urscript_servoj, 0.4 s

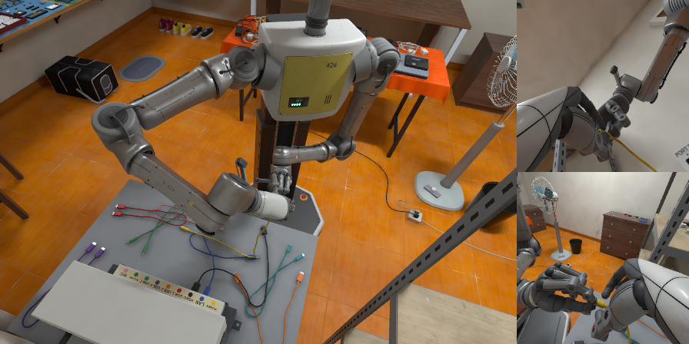R joints 51 76 -62 109 -58 58 151, 439 -197 223, -42 14 -90, 39 92 -4, 10, tips 17 32 122, 18 70 123, 7 47 80, -11 43 71. L joints 2 -2 -70 109 59 47 -86, 426 -193 227, 95 -32 0, 0 0 -100, 0, tips 18 -40 122, 19 -61 124, 7 -49 67, -11 -46 60. Torso joints 773. Base. Camera 879 -369 923, -63 17 -76, 21 98 4
servoj([0.8838, 1.3192, -1.0746, 1.9072, -1.0182, 1.0049, 2.6299]) # right
rq_move(230) # right
set_thumb([0.017, 0.032, 0.122]) # right
set_index([0.018, 0.070, 0.123]) # right
set_middle([0.007, 0.047, 0.080]) # right
set_ring([-0.011, 0.043, 0.071]) # right
servoj([0.0267, -0.0287, -1.2200, 1.9098, 1.0365, 0.8240, -1.4990]) # left
rq_move(255) # left
set_thumb([0.018, -0.040, 0.122]) # left
set_index([0.019, -0.061, 0.124]) # left
set_middle([0.007, -0.049, 0.067]) # left
set_ring([-0.011, -0.046, 0.060]) # left
set_torso([0.773])
set_base([0.000, 0.000, 0.0000])

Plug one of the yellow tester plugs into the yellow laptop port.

servoj([0.8698, 1.3289, -1.0775, 1.9045, -0.9983, 0.9859, 2.6731]) # right
rq_move(249) # right
set_thumb([0.018, 0.037, 0.122]) # right
set_index([0.019, 0.065, 0.123]) # right
set_ring([-0.011, 0.043, 0.070]) # right
set_thumb([0.017, -0.048, 0.119]) # left
set_index([0.020, -0.053, 0.120]) # left
set_middle([0.007, -0.048, 0.068]) # left
set_ring([-0.011, -0.045, 0.061]) # left
set_base([0.000, 0.000, 0.0001])
